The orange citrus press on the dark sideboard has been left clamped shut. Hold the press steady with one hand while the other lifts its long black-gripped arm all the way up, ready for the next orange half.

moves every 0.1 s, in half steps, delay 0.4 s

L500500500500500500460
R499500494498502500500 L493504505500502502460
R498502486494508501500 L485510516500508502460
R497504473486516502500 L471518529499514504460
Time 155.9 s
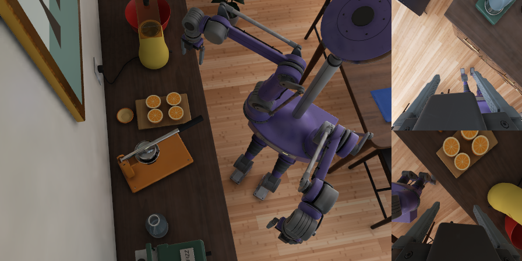C567 R504822472500600500418500558080e597777429 L582816283500600500418500558080e637786361

R495504459478522500500 L456526543499520508460
R494504450474526499500 L446530554501524508460
R493506446474526499500 L443532557501526508500
R493506444474526499500 L443534557498528510500
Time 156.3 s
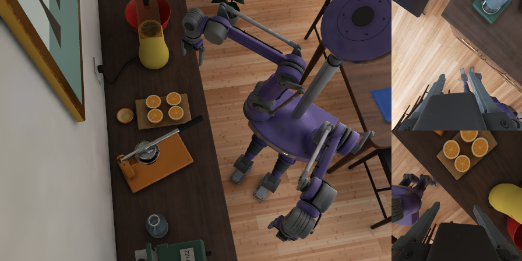C567 R503823470499600497421502561080e597777429 L580817285499600500421499561047e638785362

R494504442472524497500 L443534557498528510500
R496504442470524495500 L443534559500528510500
R494504442470524495500 L441536561500528510500
R494504442470522495500 L441536561500528510500
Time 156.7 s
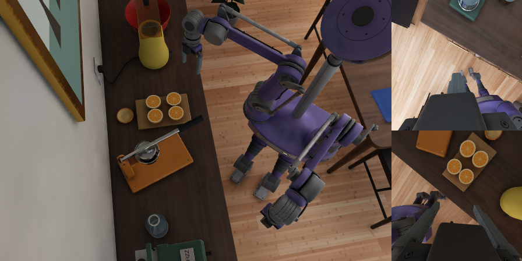C567 R502824459498598479433514573080e597777429 L569824296493600500433495574000e641782370

R494504440469520493500 L440536563500528512500
R494504442467520490500 L438536562498528512500
R494502442467518490500 L438534562498528510500
R495502444469516489500 L438534562498530510500
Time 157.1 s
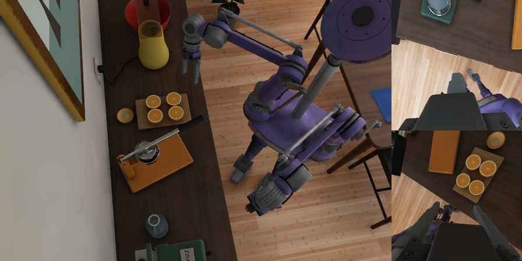C567 R501825446495591460448532579080e598778429 L556832309486599501450492586000e643780375

R495502444468516488500 L440536563500530512500
R495500446468514488500 L440536565500528512500
R497500449468512486500 L440536565498528512500
R498500451466512486500 L440534565498528510500
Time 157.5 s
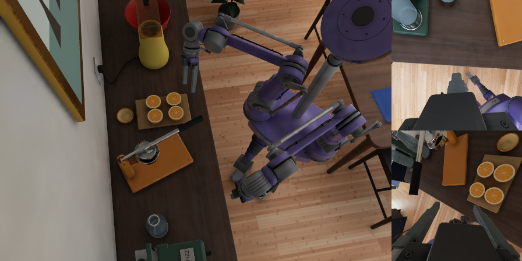C567 R500825434494580440462553575080e599778429 L543839323479598504470490595000e643779378

R498500453466510486500 L440534563498528510500
R499498457466508486500 L442534563498528512500
R501496462466506484500 L442534563498528512500
R502496464466506484500 L445532561498528510500
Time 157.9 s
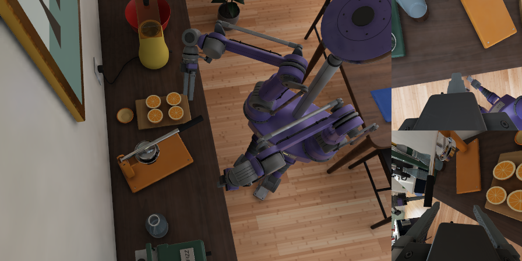C567 R499825423494565424475573564080e598777430 L530847336472596508492490599000e641780378

R500496465466504484500 L445532559498528510500
R501496470466502484500 L445532559498526512500
R502496474466502484500 L447532560498526512500
R505494472466502484500 L449534558498526510500
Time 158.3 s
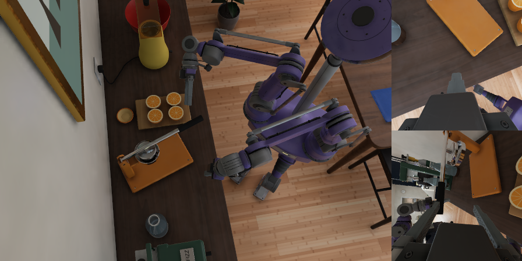C567 R499825414496544410488589544080e596777431 L518854350467594512513492599000e636781378

R504492466466500484500 L449538558498524510500
R503492458468500484500 L452542555498522510500
R505492450472500487500 L459544548499520508500
R505492446477500490500 L470542535499516506500
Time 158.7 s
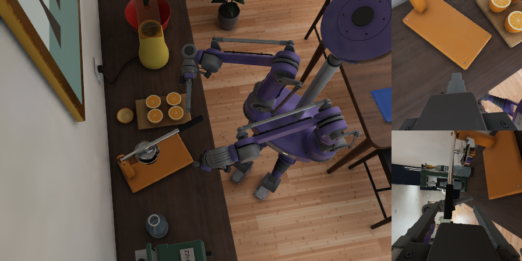C567 R499824407498521402500598521080e592776433 L506861363463591518533495594000e629783378

R503494446485500493500 L480538523499512504500
R501496449492500497500 L490532512
R499496457 L497526506500502502500
R500498467 L500518502
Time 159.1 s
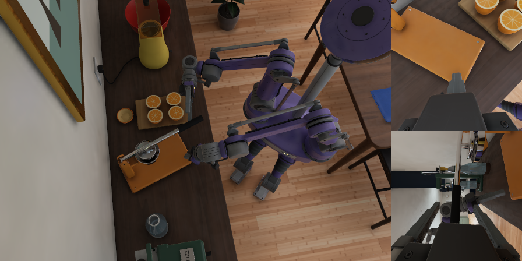C567 R500822398499499400510599499080e588776435 L497870373460589523548499588000e621787378

R500498476 L500512500
R500500486
hold
hold
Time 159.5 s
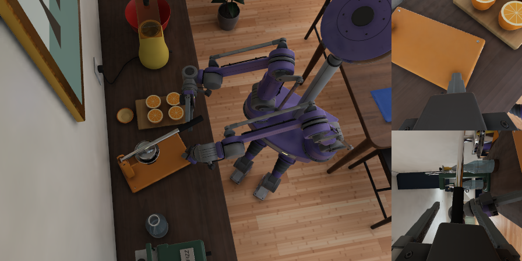C567 R500821388499494400513599494080e588776435 L495877376460588524551500586000e617790378

R498500500500500500480 L500504498
R498504498 L500508498
R497508495 L500512498
L500514498
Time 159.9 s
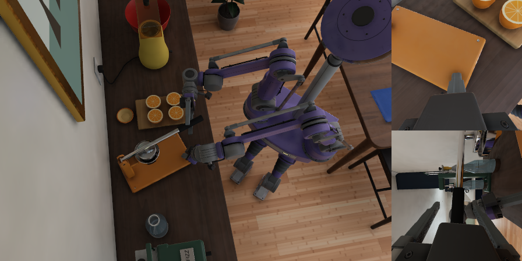C567 R501821385499494400513599494080e589776436 L495878376459588524551500586000e617790378

hold
hold
R498500500500500498460
R498500500500500498460
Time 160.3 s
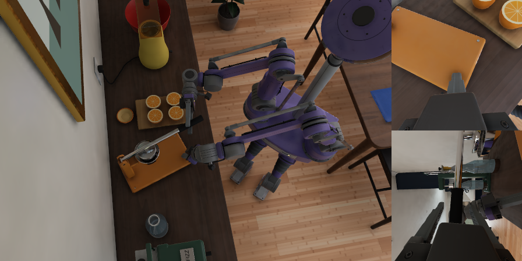C567 R500822385499494400513599494060e588776436 L495878376459588524551500586000e617790378

R498500500500500500460
R498500500500500500460
R498500500500500500464
hold
hold
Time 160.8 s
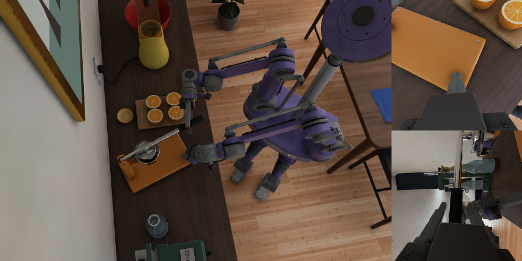C567 R500822385499494400513599494043e588776436 L495878376459588524551500586000e617790378

hold
R498500498501500496500
R498490498501500492500
R494470497501500484500
R491450494501502474500
R487438494498504467500
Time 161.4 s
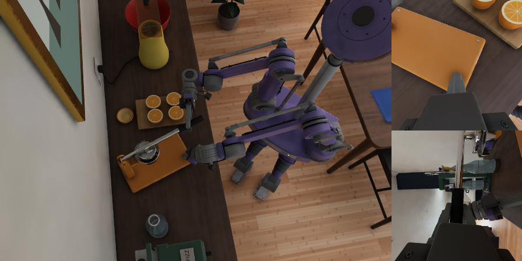C567 R500822385499493400513599493026e588776436 L495878376458588524551500586000e617790378

R481430491496506463500
R476426488497506461500
R472424485497506461500
R469426482496506463500
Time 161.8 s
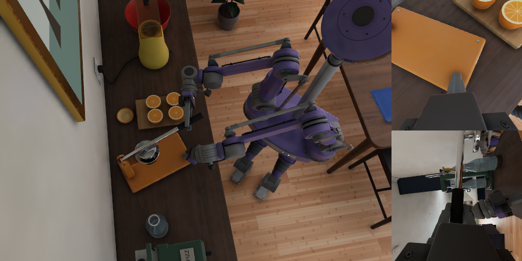C567 R499814384498495400524597494026e592776435 L495878376459588524551500586000e617790378

R465430482496506463500
R461432479496506463500
R457434476494506462500
R453436476494506462500
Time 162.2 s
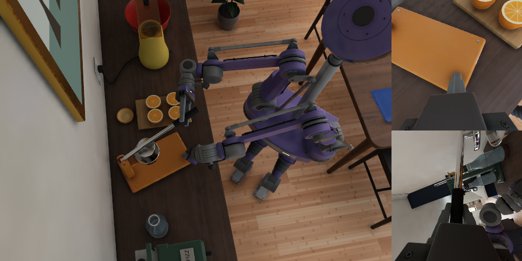C567 R495798382494494400547588492026e598777435 L495878376458588524551501586000e617790378

R450440473496506465500
R446442472496506467500
R444446470494506466500
R440450469494506466500
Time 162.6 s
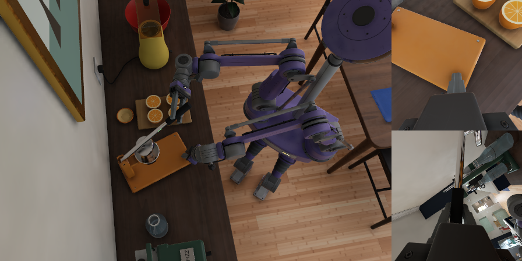C567 R488784378489494401567574488026e598776436 L495878376458588524551501586000e617790378

R439454467495506469500
R437458467495506471500
R433462464495506471500
R431464464493506472500
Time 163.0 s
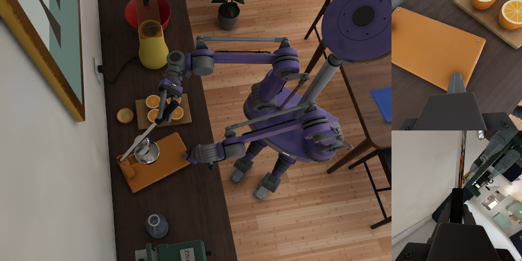C567 R477771372485493401581556484026e592776436 L495878376458588524551501586000e617790378

R429468463493506472500
R428474461492506474500
R428478461494504475500
R430484461494504477500
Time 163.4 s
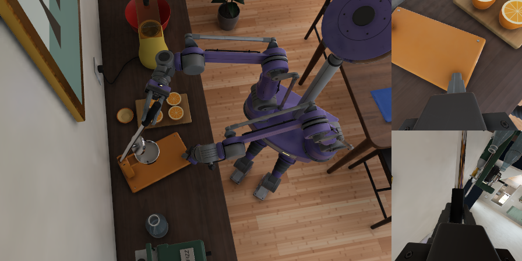C567 R465762365480494402590538480026e581776436 L495878376458588524551501586000e617790378

R431488464494504479500
R441492467493502483500
R450498473494502487500
R461500479496500489500
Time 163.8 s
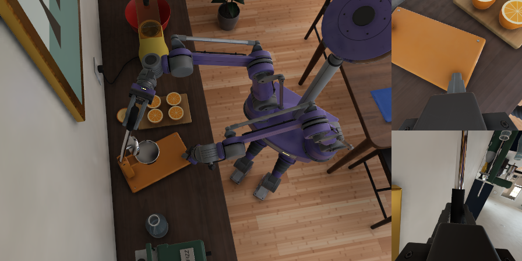C567 R451755358475494403595520475026e567779434 L495878376458588524551501586000e617790378

R472502485497500493500
R483504491
R489504494498500498500
hold
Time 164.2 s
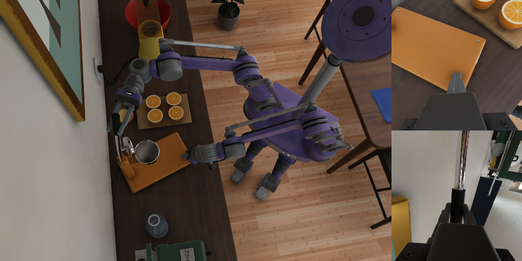C567 R440753352472494404596508472026e555784432 L495878376458588524551501586000e617790378

hold
R489504494498500498540
R489504494498500498540
R489504494498500498540
R492504497500498498540
R500502500500498498530
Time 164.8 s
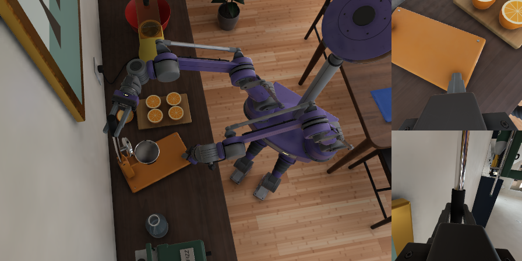C567 R439753351472494404596506472026e551786431 L495878376458588524551501586000e617790378

R500502500500500500500
hold
hold
R500502502 L500512498
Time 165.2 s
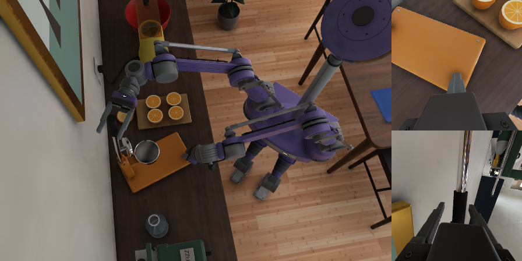C567 R437753350472494404596505472064e550787431 L495878376459588524551500586000e617790378

R504502515 L502498498
R507502532 L508480499498500498540
R515504555 L522450504500500498540
R523504575 L535430508500500498540
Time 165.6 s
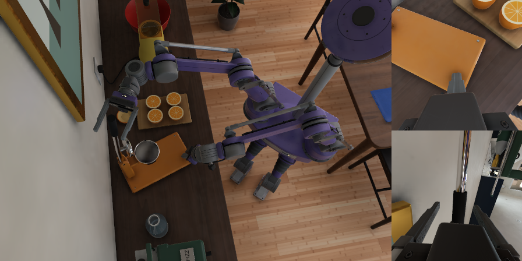C567 R438753350472494404596505472080e550786431 L495878376459588524551500586000e617790378

R528504584 L547424508500500500540
R524506583 L551428509500500500540
R522508575 L550438507500500500540
R517506564 L543450508500500500538
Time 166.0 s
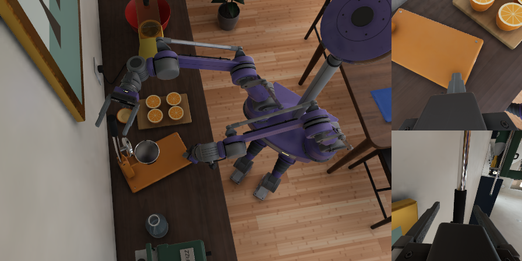C567 R439754357472494404596505472080e554784433 L497873376460588524551500586000e620788379

R513504545 L532464505
R509504530 L522476504
hold
L502498500
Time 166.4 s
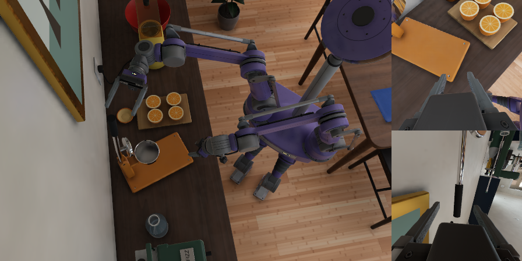C567 R444755374472493404596505472080e562780436 L507858378460588524551500586057e632782381

R498500500
L500500500
hold
hold
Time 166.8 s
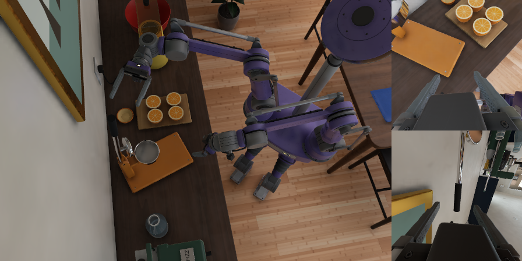C567 R447755382472493404596505472080e565779437 L512852379460588524551500586080e638780382

hold
hold
hold
hold
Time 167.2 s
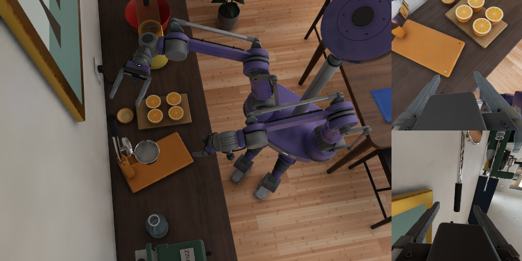C567 R446755382472494404596505472080e565780438 L512852379460588524551500586080e638780382

hold
hold
hold
hold
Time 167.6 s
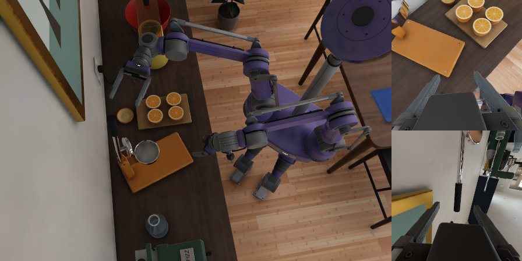C567 R446755382472494404596505472080e565780438 L512852379460588524551500586080e638780382

hold
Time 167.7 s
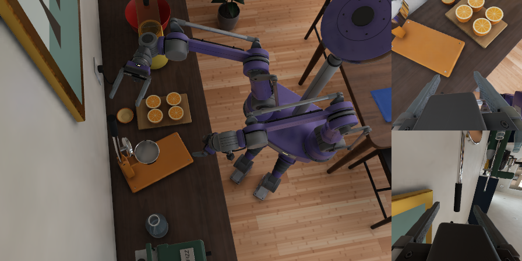C567 R446755382472494404596505472080e565780438 L512852379460588524551500586080e638780382

hold
hold
hold
hold
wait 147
done
